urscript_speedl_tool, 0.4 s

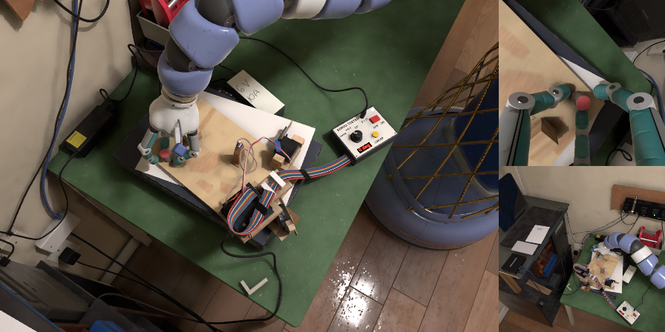R -177 663 326, -32 91 -26, -90 -21 39, 35, tips 0 -25 147, 22 13 147, -22 13 147. Camera 1491, -2 91 41, 100 2 0

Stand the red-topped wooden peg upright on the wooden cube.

speedl(in_tool([-0.001, -0.001, 0.000, 0.00, 0.00, 0.00]), a=5)
rq_move(213)
set_thumb([0.000, 0.015, 0.000])
set_index([-0.013, -0.008, 0.000])
set_middle([0.013, -0.008, 0.000])
